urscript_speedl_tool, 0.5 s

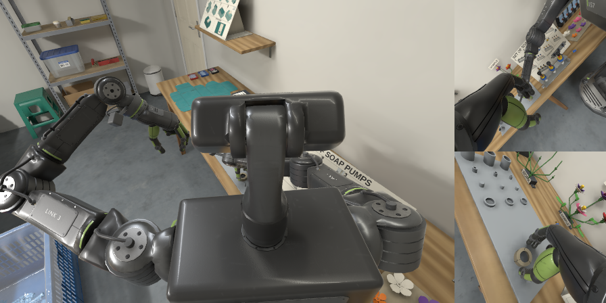R -1 809 792, 0 100 0, 49 0 87, 51, tips 15 14 124, 24 80 126, 6 80 125, -10 40 66, -22 39 60. L -203 444 558, 0 100 0, -98 0 -19, 41, tips 15 -19 124, 23 -75 126, 7 -75 126, -10 -41 66, -21 -39 59. Base. Camera 849, -6 65 76, 100 9 0

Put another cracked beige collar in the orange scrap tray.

speedl(in_tool([0.001, -0.001, 0.030, 0.00, 0.00, 0.00]), a=5) # right
rq_move(120) # right
set_thumb([0.000, 0.000, 0.000]) # right
set_index([0.000, 0.000, 0.000]) # right
set_middle([0.000, 0.000, 0.000]) # right
set_ring([0.000, 0.000, 0.000]) # right
set_little([0.000, 0.000, 0.000]) # right
speedl(in_tool([0.000, 0.000, 0.000, 0.00, 0.00, 0.00]), a=5) # left
rq_move(147) # left
set_thumb([0.000, 0.000, 0.000]) # left
set_index([0.000, 0.000, 0.000]) # left
set_middle([0.000, 0.000, 0.000]) # left
set_ring([0.000, 0.000, 0.000]) # left
set_little([0.000, 0.000, 0.000]) # left
set_base([0.000, 0.000, 0.000])
